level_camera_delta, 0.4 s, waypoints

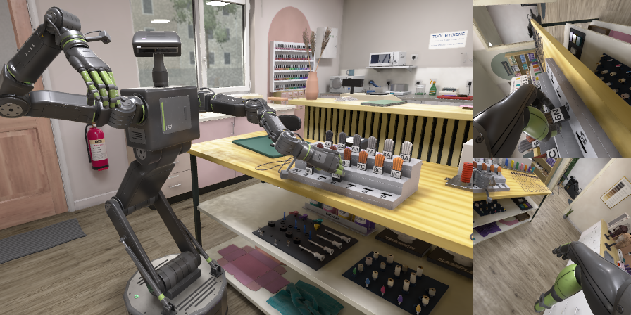R -346 70 768, 0 100 0, 81 0 -59, 96, tips 15 -12 123, 21 106 124, 4 106 125, -13 107 122, -28 104 102. L 349 356 997, 63 54 56, -67 1 75, 16, tips 15 -25 124, 15 -67 126, 7 -44 66, -10 -42 59, -21 -41 53. Base. Camera 421, -1 28 96, 100 2 0

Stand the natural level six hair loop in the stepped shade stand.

R500500500 L499510499500500500485t500496499i501505499m500500500r500500500l500499500 B500500500
